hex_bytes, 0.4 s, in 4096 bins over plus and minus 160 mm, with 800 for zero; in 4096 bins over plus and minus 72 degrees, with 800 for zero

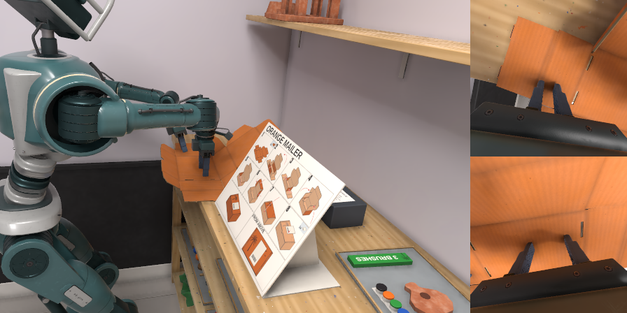R -70 573 1294, 1 100 0, 28 0 -96, 60. L -166 571 1489, 27 96 10, 33 0 -94, 19. Base. Camera 1408, 3 37 93, 100 -8 0

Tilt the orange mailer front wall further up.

8FA7BF8008017FE761752800800800800800800D2E7FC7FF800
